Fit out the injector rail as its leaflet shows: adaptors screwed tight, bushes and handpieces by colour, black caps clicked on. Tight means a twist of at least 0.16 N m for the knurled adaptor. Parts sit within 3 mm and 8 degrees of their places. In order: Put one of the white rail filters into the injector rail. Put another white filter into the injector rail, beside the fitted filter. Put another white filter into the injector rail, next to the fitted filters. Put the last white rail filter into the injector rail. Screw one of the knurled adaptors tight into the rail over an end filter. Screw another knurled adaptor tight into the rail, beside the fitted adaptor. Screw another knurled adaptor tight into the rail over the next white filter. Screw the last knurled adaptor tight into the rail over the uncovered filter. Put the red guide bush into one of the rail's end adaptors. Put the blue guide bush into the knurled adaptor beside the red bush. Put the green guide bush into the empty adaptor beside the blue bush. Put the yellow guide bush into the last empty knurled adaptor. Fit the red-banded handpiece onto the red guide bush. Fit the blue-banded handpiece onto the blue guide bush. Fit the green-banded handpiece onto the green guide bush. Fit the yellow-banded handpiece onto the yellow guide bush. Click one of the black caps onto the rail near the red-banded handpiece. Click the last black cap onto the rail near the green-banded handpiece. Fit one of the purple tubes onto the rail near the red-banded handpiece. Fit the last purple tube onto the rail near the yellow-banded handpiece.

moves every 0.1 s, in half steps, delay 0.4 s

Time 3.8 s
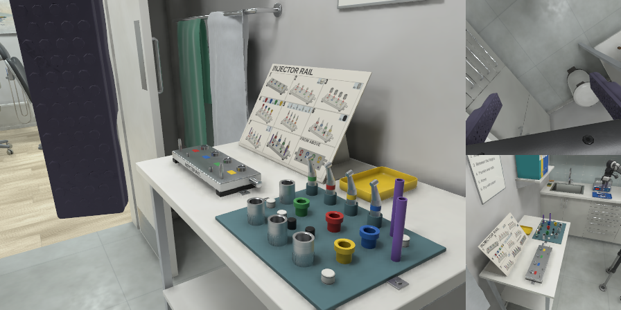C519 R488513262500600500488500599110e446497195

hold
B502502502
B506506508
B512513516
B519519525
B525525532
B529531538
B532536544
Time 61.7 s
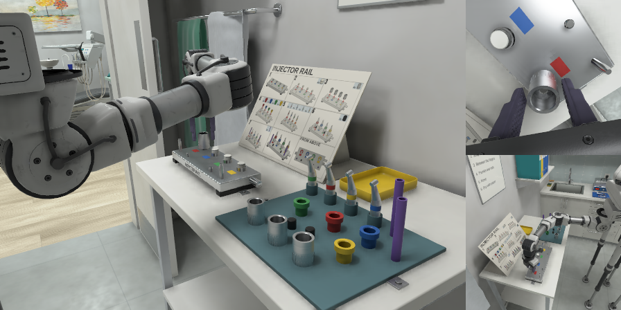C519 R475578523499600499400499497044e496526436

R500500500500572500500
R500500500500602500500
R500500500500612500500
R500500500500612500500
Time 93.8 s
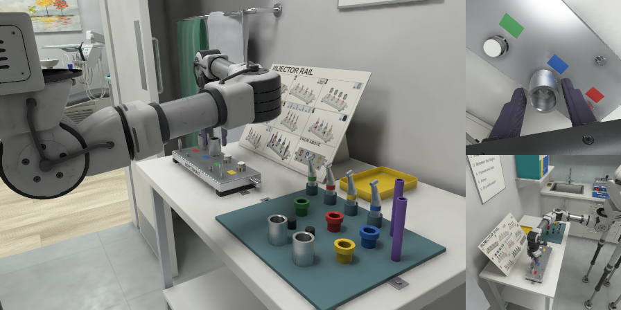C519 R484578507500600500400500509044e509529421

hold
R500500500500500500500
hold
hold
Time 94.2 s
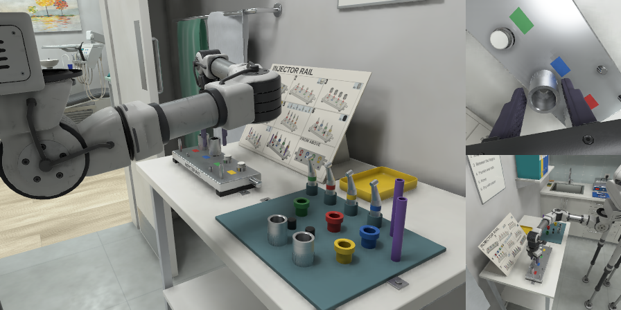C519 R485578506500600499400500498044e509529421

hold
R500500500500508500493
R500500500500546500500
R500500500500588500500
R500500500500608500500
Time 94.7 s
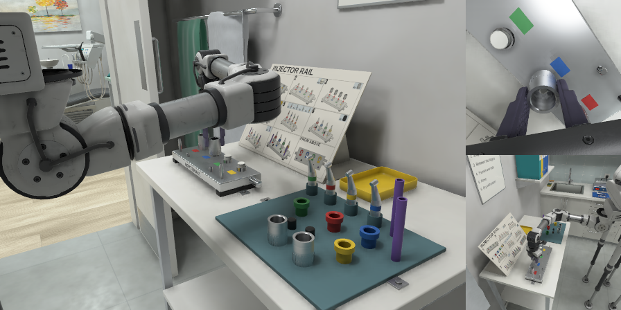C519 R484578506500600499400500497034e509529421

R500502500500612500500
R500502500500612500500
R500500500500612500500
R500500500500614498500
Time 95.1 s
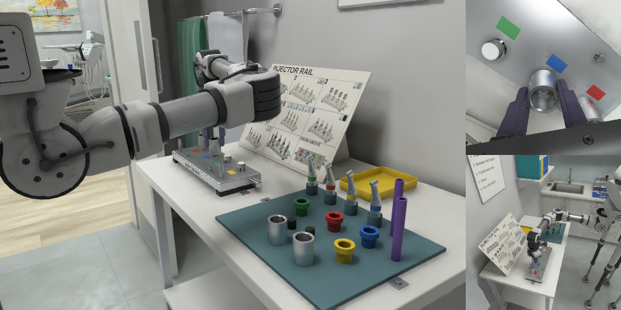C519 R484578506500600499405500530034e509529421

R500500500500614498500e500496498
R500500500500612500500
R500502500500612500500
R500502500500612500500
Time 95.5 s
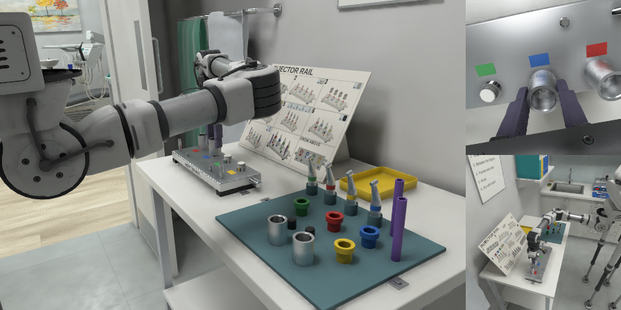C519 R484578506499600499457501590033e509527421

R500502500500612500500
R500500500500612500500
R500500500500612500500
R500502500500614500500
